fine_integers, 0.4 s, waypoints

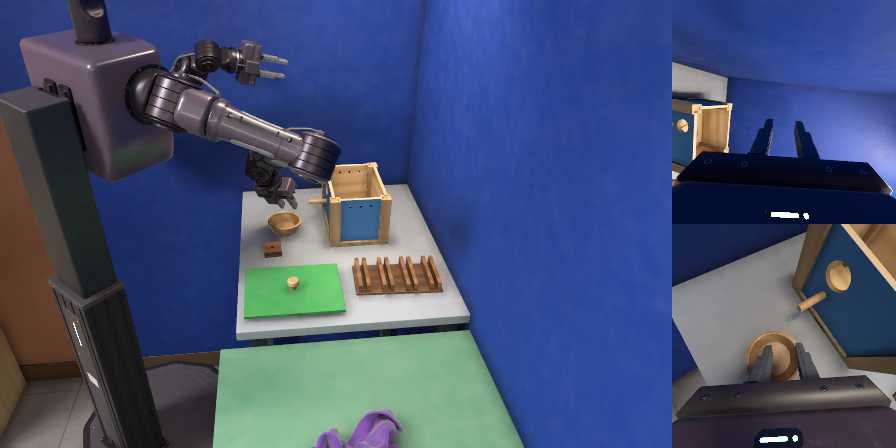R 444 -176 950, 54 3 -84, 29 -95 16, 32. L 543 -77 1314, 83 -49 -25, 21 -13 97, 30. Base. Camera -538 -1111 1766, 66 51 -55, 62 -79 2
44420,-17560,95041,29063,4957,8647,3166,54275,-7686,131445,16429,9304,7267,3000,0,0,0

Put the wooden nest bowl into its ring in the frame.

42215,-17167,94956,27616,12116,6111,3166,54307,-7735,131464,16416,9286,7291,3000,12,4,2
